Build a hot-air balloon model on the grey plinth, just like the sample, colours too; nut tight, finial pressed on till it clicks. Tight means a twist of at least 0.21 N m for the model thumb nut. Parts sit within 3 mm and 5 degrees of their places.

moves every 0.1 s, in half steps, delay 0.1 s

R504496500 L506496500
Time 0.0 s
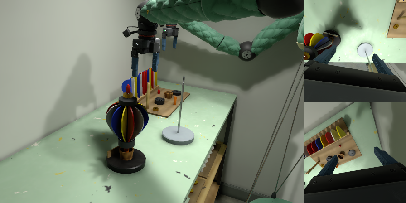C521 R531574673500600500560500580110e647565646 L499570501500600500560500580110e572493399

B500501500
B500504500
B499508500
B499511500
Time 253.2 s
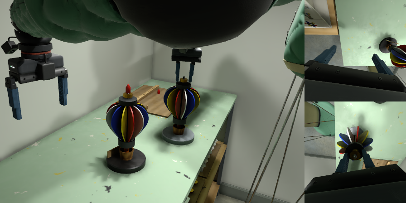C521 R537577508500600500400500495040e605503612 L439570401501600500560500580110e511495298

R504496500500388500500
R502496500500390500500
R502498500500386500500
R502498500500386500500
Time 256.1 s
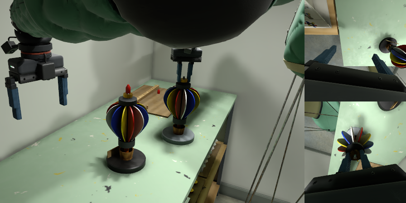C521 R537578507500600500400500494028e605501612 L439570401501600500560500580110e511495298

R504496502500612500500
R504496502502612500500 L504496498
R504496500500612500500e507546488
R504496500500612500500
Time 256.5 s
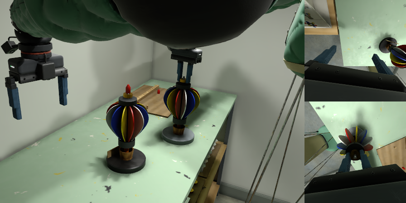C521 R537578507500600500427500568028e609511611 L439570401500600500560500580110e511495298

R504496500500614500500
R502496500500614500500
R502496500500612500500e511548483
R502496500500610500500
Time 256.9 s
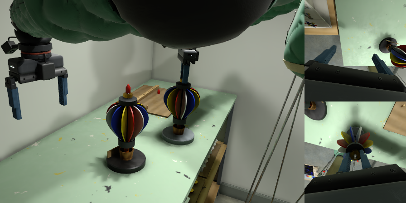C521 R537578507500600500499500600028e612521609 L439570401501600500560500580110e511495298

R502496500500614500500
R502496500500612502500e511552479
R502496500500612502500
R502496500500608502500
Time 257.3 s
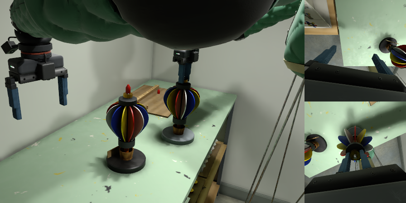C521 R537578507501600500571500571028e616532605 L439570401501600500560500580110e511495298

R502496502500592500500e509542477
R502496502500566500515
R502496502500534502511
hold
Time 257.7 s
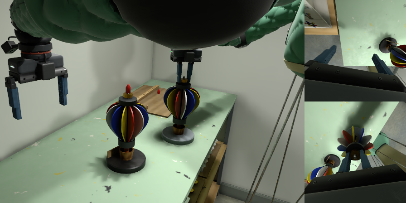C521 R537578507501600500598499519039e619540601 L439570401500600500560500580110e511495298

R504498500500502500500
R504500498500496500500
R504498498500476500500
R504498500500452500500
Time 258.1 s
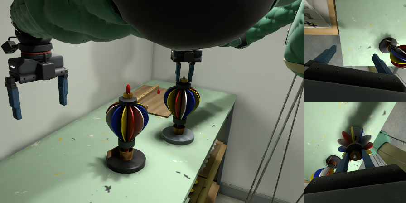C521 R537578507500600500598500520039e619541601 L439570401500600500560500580110e511495298

R504496500500424500500
R504496502500402500500e475448519
R504496502500390500500
R502498502500390500500
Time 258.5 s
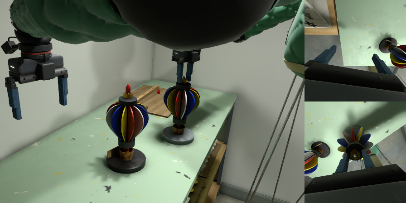C521 R537577507500600500564500577039e616531605 L439570401500600500560500580110e511495298

R504498500500388500500e473446513
R504496500500388500500
R502496502500388500500
R502498502500388498500
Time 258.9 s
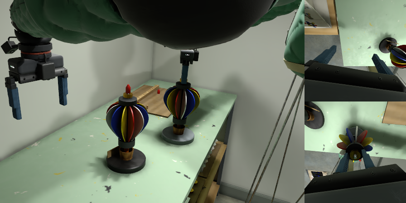C521 R537577507500600501499499600039e613523608 L439570401500600500560500580110e511495298

R502496502500388500500e476452507
R504496502500388500500
R504496502500388500500
R502498500500386500500e474450503
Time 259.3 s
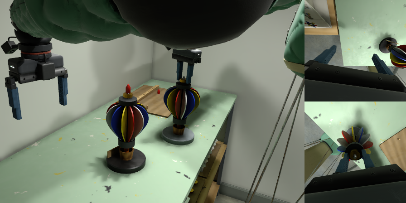C521 R537577508500600501427499569039e609513610 L439570401500600500560500580110e511495298

R502498500500386500500
R502496500500388500500
R504496500500390498500
R502496500500390500500
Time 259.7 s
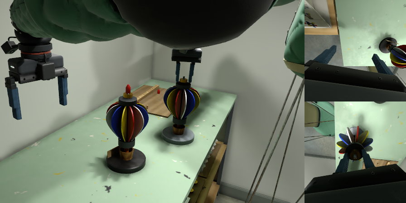C521 R537578507500600500401500484039e604501612 L439570401501600500560500580110e511495298

R502498500500388500500e476456497
R502498500500388500500
R502496500500388500500
R502496500500390500500
